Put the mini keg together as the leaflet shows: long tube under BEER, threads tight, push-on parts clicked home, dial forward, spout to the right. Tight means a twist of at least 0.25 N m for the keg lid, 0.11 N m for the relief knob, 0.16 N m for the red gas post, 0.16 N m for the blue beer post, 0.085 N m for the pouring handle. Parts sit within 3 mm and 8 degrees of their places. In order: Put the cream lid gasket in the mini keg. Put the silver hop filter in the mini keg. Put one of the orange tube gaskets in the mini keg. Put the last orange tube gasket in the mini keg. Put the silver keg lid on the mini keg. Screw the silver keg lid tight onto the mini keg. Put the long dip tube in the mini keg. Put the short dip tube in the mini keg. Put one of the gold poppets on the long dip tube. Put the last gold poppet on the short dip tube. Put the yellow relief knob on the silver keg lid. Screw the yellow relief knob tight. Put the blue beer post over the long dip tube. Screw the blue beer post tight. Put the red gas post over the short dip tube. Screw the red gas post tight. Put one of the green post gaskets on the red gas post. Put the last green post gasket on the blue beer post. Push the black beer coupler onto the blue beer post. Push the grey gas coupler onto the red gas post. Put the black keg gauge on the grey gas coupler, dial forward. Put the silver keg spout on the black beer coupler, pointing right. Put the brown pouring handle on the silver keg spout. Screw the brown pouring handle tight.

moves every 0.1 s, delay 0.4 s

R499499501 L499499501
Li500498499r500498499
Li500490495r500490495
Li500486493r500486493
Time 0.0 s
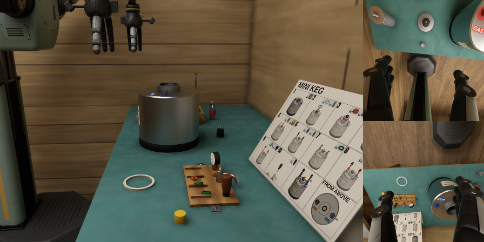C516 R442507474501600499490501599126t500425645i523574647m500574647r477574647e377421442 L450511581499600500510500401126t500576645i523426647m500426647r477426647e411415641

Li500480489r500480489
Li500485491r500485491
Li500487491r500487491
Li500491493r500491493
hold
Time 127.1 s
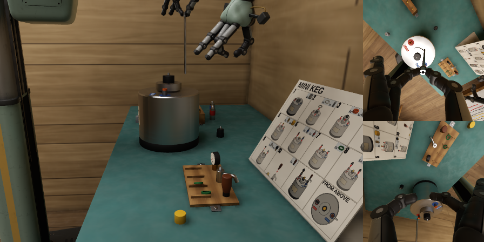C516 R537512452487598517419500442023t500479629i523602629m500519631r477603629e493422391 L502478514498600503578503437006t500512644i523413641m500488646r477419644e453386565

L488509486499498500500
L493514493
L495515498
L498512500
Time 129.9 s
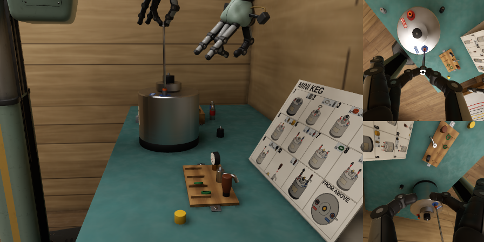C516 R537512452487598517419500442023t500479629i523602629m500519631r477603629e493422391 L488489495497600502583503444006t500512644i523413641m500488646r477419644e459393558

hold
hold
hold
L498503500
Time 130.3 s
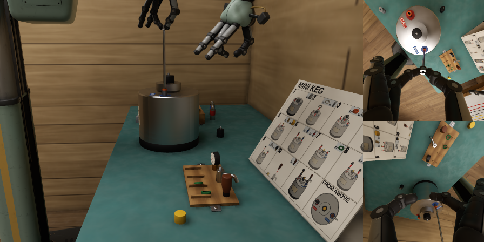C516 R537512452487598517419500442023t500479629i523602629m500519631r477603629e493422391 L488490495497600502583503444006t500512644i523413641m500488646r477419644e459393558

L498508499
L498512500
L498516500
L498523500
L499529501
L498532501
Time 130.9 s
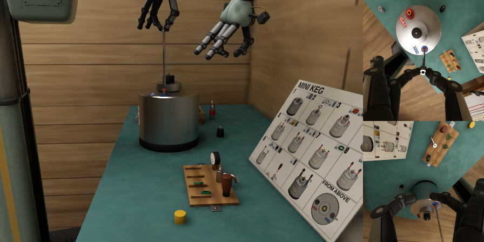C516 R537512452487598517419500442023t500479629i523602629m500519631r477603629e493422391 L488493495497600502583503444006t500512644i523413641m500488646r477419644e461395558

L498532501e509517494
L499532501
L498532501
L498532501
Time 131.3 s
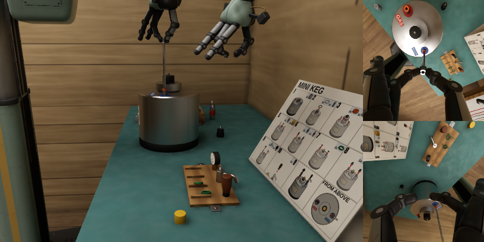C516 R537512452487598517419500442023t500479629i523602629m500519631r477603629e493422391 L488504495497600502583504444006t500512644i523413641m500488646r477419644e465403557

L499533501
L499532501
L499530500
L499524501
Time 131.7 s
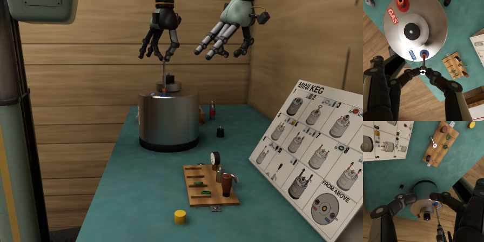C516 R537512452487598517419500442023t500479629i523602629m500519631r477603629e493422391 L488519495497600502583504444006t500512644i523413641m500488646r477419644e469411555

L498516501
L498511501
L498507501
L499504501
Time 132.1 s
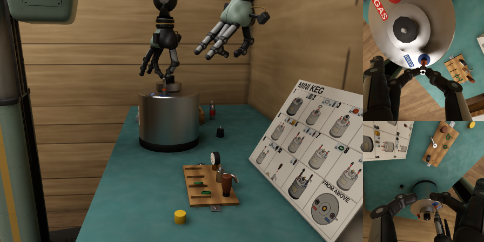C516 R537512452487598517419500442023t500479629i523602629m500519631r477603629e493422391 L488533494497600502583504444006t500512644i523413641m500488646r477419644e472420553

hold
hold
Lt500490495m500516493
Lt500497499m500506498
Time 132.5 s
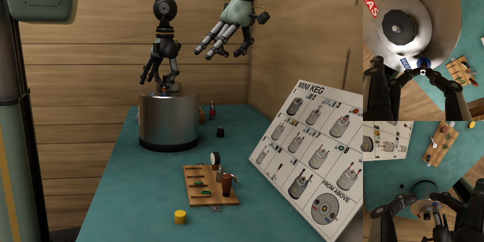C516 R537512452487598517419500442023t500479629i523602629m500519631r477603629e493422391 L488538495497600502583504444006t500512644i523413641m500488646r477419644e472423552

Lt500501500m500499500
hold
Lt500501500
Lm500499500
Lt500503500m500498500
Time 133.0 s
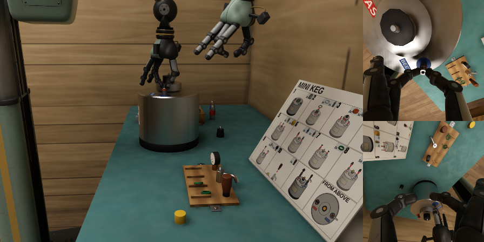C516 R537512452487598517419500442023t500479629i523602629m500519631r477603629e493422391 L488538495497600502583503444009t500513645i523413641m500486646r477419644e472422552

Lt500509500i500495496m500493500r500493496
L498499500t500509500i500492494m500493500r500487492
Li500491494m500495500r500487492
Lt500503500i500489491r500488491
Li500491493r500490492
Lr500492493
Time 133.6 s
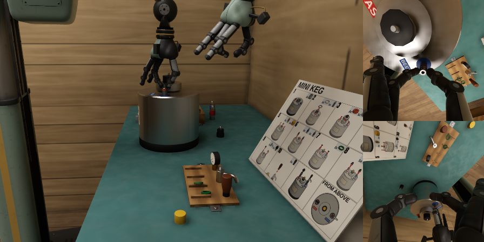C516 R537512452487598517419500442023t500479629i523602629m500519631r477603629e493422391 L488538495497600502583503444021t500520645i523410639m500481646r477414641e472423552

hold
Li500499499
Lr500498499
L499498501
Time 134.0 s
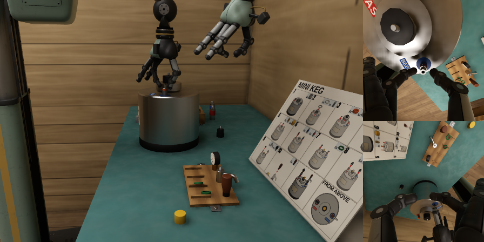C516 R537512452487598517419500442023t500479629i523602629m500519631r477603629e493422391 L488538495497600502583503444026t500523645i523399631m500479646r477402633e473422552

L499494501
L499488501i500498498
L498479501
L498473500e494480501
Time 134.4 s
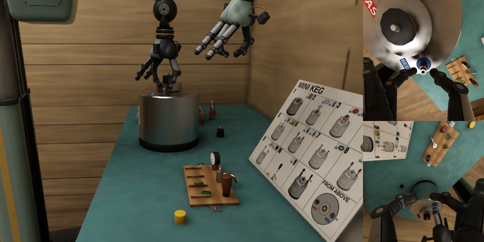C516 R537512452487598517419500442023t500479629i523602629m500519631r477603629e493422391 L488537495497600502583503444026t500523645i523399631m500479646r477397629e472422552

L498476500e495483500
L498483501
L499492501i500497497
L499498501
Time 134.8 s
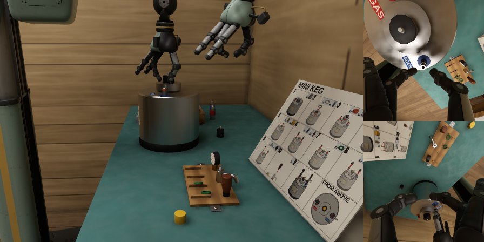C516 R537512452487598517419500442023t500479629i523602629m500519631r477603629e493423391 L488530495497600502583503444026t500523645i523399631m500479646r477397629e471416553

hold
hold
hold
hold
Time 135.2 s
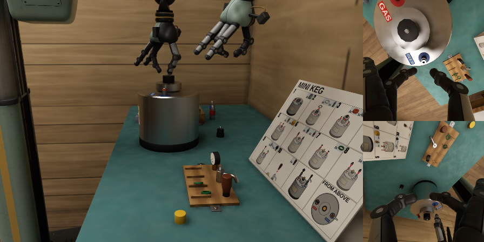C516 R537512452487598517419500442023t500479629i523602629m500519631r477603629e493422391 L488525495497600502583503444026t500523645i523399631m500479646r477397629e470414554

B502502495
B507507481
B513514463
B518520450
B521521446
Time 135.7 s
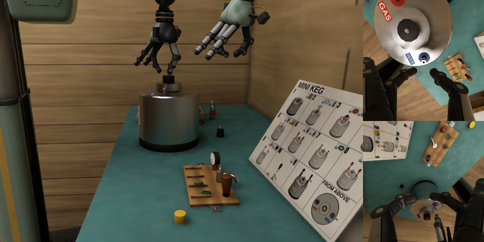C516 R537512451488598517418500443023t500479629i523602629m500519631r477603629e492422391 L488525494497600502582503443026t500523645i523399631m500479646r477397629e470414554

B519519451
B513514463
B506507481
hold
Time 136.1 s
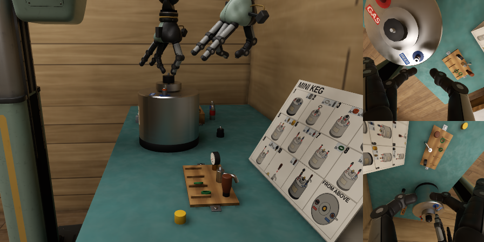C516 R536512441490598519411500454023t500479629i523602629m500519631r477603629e484422387 L493525490497600502574503433026t500523645i523399631m500479646r477397629e484414551

hold
hold
hold
hold
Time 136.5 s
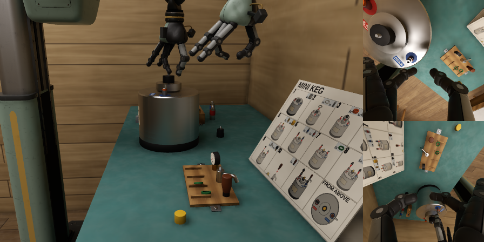C516 R534512435491598520408500460023t500479629i523602629m500519631r477603629e478422385 L495525487498600503569504428026t500523645i523399631m500479646r477397629e490414548

hold
hold
hold
hold
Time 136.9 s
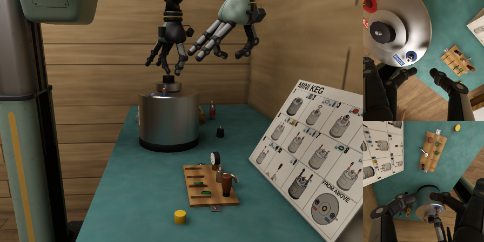C516 R534512435491598519408500460023t500479629i523602629m500519631r477603629e479422385 L495525487498600502570503428026t500523645i523399631m500479646r477397629e490414549

R497498504502498501500 L500499508
R495498507505496502500 L503499517
R495499508506495502500 L506499531
R495499506505495502500 L508499542
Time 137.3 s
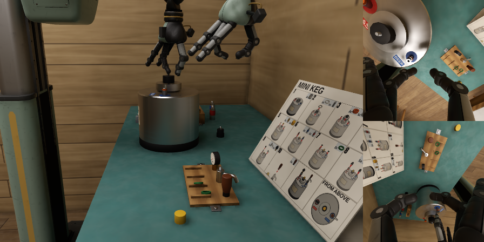C516 R534512435491598520408500460023t500479629i523602629m500519631r477603629e478422385 L495525487498600503569503428026t500523645i523399631m500479646r477397629e490414549

R496499504503497502500 L509499549
L510500552
L510502551500500499500e494496541
L510504550e492496539
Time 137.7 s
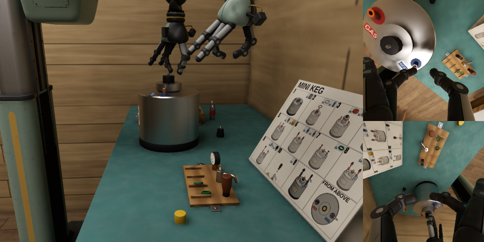C516 R533512438486595527412500453023t500479629i523602629m500519631r477603629e478423385 L498525502498600502570503428026t500523645i523399631m500479646r477397629e491412560

L509508550e492501538
L509512551500500500500e492506538
L509515549e492514540
L510518548e492524541
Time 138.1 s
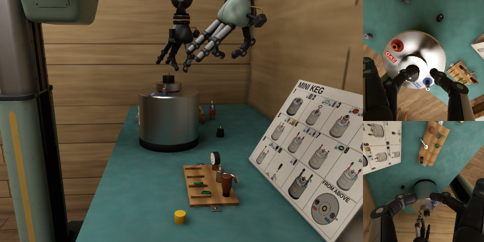C516 R532512438485595527412500453023t500479629i523602629m500519631r477603629e479424385 L503527521498600502570502428026t500523645i523399631m500479646r477397629e488410579

L509521547500500499500e491531540
L509523545e489532538
L508524545e487531534
L508524546e484531533
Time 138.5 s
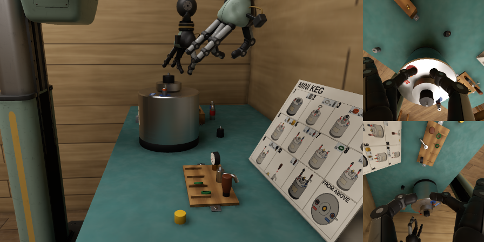C516 R532512438485595527412500453023t500479629i523602629m500519631r477603629e479424385 L508535545498600501569502428026t500523645i523399631m500479646r477397629e484417597

L509523545e483532530
L509524545500499499500e483529525
L508524545
L508523544e486521517
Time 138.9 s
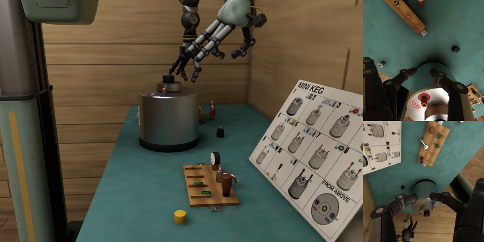C516 R532512438486595527412500453023t500479629i523602629m500519631r477603629e479424385 L512545565499600501569502428026t500523645i523399631m500479646r477397629e478430613

L509523545
L508524545
L508523542500500499500
L508522540
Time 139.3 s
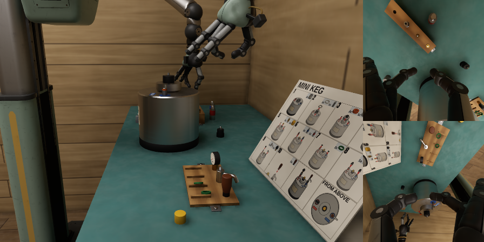C516 R532512438486595527412500453023t500479629i523602629m500519631r477603629e478424385 L516555583499600501570501428026t500523645i523399631m500479646r477397629e470441623

L505519530
L503518519
L502516509500500499500
L500514502
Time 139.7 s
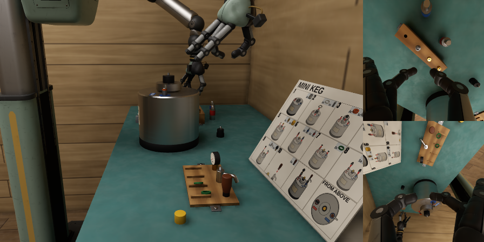C516 R532512439486595527412500453023t500479629i523602629m500519631r477603629e478424385 L520567604499600500570501428026t500523645i523399631m500479646r477397629e467447626

L499508500
hold
hold
hold
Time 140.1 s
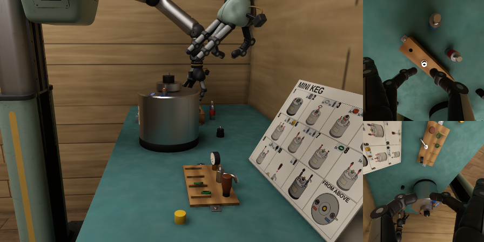C516 R532512439486595527412500453023t500479629i523602629m500519631r477603629e478424385 L521574607500600500570500428026t500523645i523399631m500479646r477397629e467451625

hold
hold
L499499499
L499499498
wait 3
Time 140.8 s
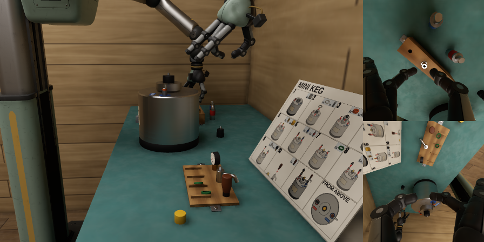C516 R532512438485595527412500453023t500479629i523602629m500519631r477603629e478424385 L521574607500600500570500428026t500523645i523399631m500479646r477397629e467452625

L500506499
L500512499
L499515499
L499513500
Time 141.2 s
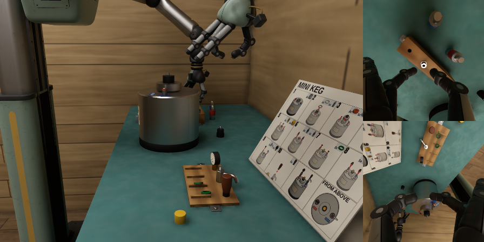C516 R532512438485595527412500453023t500479629i523602629m500519631r477603629e478424385 L521574607500600500570500428026t500523645i523399631m500479646r477397629e468452625

L499508500
hold
hold
hold
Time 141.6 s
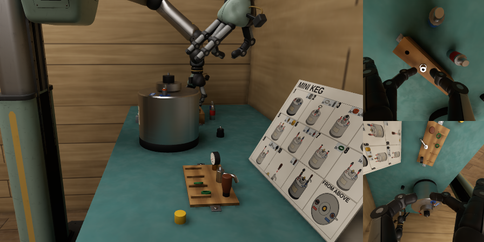C516 R532512438485595527412500453023t500479629i523602629m500519631r477603629e478424385 L521581607500600500570500428026t500523645i523399631m500479646r477397629e469456623

Lt500497500i500498498m500502500
L499500500t500495500m500504500
hold
Lt500495500m500504500
Lt500495500m500504500
Lt500495500m500504500
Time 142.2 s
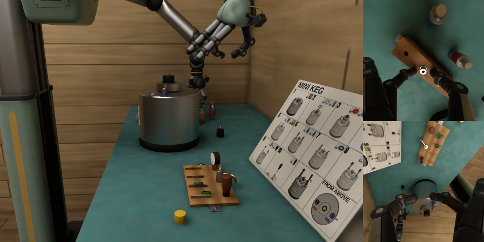C516 R532512438486595527412500453023t500479629i523602629m500519631r477603629e478424385 L521581606500600500570500428023t500521645i523400631m500480646r477397629e469456623

Lt500495500m500504500
Lt500495500m500504500
Lt500499500m500501500
Lt500496498i500498498m500506497r500501501
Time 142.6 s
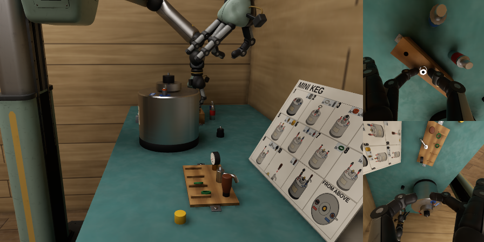C516 R532512438485595527412500453023t500479629i523602629m500519631r477603629e478424385 L521581606500600500570500428014t500516645i523400632m500484646r477397629e469456623

Lt500492496i500501501m500513494r500504504
Lt500489495i500505504m500517493r500507506
Li500507505m500516493r500507506
Li500507505m500516493r500506505
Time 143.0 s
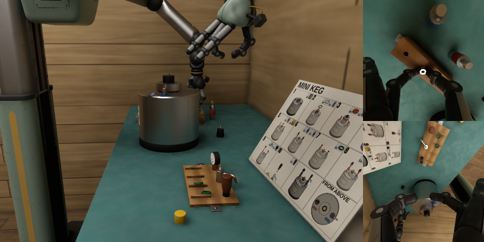C516 R532512438485595527412500453023t500479629i523602629m500519631r477603629e478424385 L521581606500600500570500428010t500513645i523400632m500486646r477397629e469456623

Lt500493497i500507505m500510496r500506505
Lt500496498i500507504m500506498r500506504
Li500506504
Lr500503502
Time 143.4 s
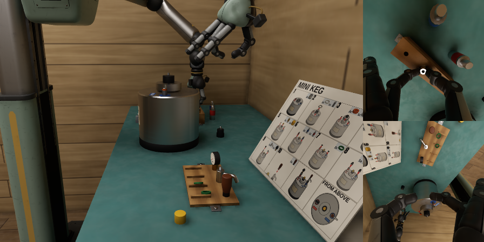C516 R532512439485595527412500453023t500479629i523602629m500519631r477603629e478424385 L521581607500600500570500428006t500512644i523406636m500488645r477404635e469456623

Li500504502r500504502
Li500502501
L499498500
L499497500i500502501r500504502
